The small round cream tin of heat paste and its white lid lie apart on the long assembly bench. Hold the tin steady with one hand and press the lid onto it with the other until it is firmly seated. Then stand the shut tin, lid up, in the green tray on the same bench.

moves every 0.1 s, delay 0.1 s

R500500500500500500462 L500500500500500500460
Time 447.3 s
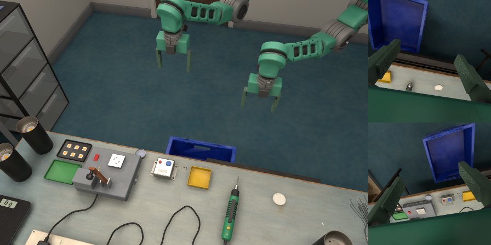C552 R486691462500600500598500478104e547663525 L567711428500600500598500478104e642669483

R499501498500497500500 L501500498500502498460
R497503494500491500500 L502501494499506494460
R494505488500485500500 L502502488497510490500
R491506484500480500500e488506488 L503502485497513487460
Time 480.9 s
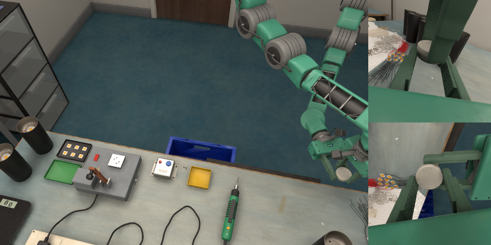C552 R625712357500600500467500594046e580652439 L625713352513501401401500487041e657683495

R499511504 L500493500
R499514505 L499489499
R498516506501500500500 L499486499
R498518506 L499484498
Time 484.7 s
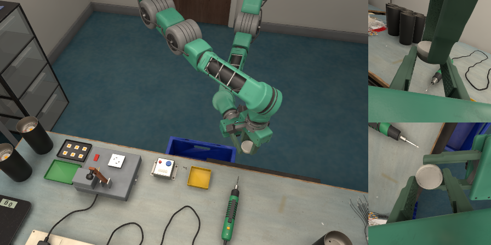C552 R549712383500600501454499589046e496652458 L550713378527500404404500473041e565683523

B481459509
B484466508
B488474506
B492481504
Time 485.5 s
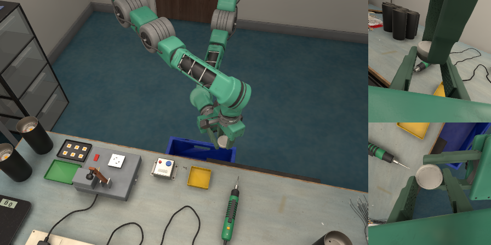C552 R532712388500600500451499587046e473652462 L533713383531500405405500469041e540683529

hold
hold
hold
hold
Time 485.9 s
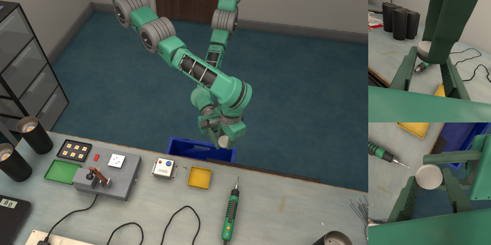C552 R532712388500600501452499587046e474652462 L533713383530500405405500470041e540683529

R500500500 L500500500500500500500
hold
hold
hold
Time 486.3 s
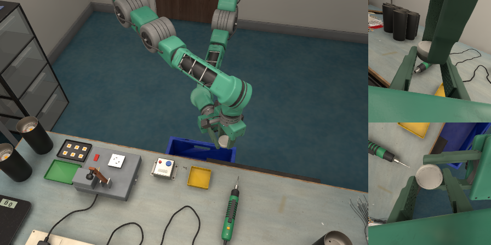C552 R532711388500600500451500587046e474651462 L533712383531499405405500469041e540683529

hold
L500503501500500500514
hold
hold
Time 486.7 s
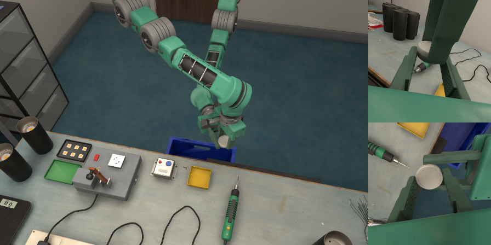C552 R532712388500600500451500587046e474652462 L533712383531499405405500469041e540683529

hold
hold
hold
R500498500
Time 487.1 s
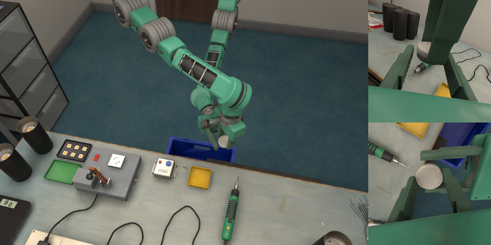C552 R532712388500600501452499587046e473652462 L533712383531499405405500469056e540683529

R500489500
R499478500 L500500500
R488473499
R474476498500498500500
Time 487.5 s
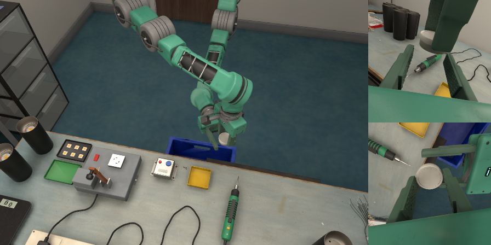C552 R532706388500600500451500587046e473650462 L533713383531499405405500469056e540683529

R457488497500497501500
R448499497500497501500
R443506497501497501500
R443507497501497500500
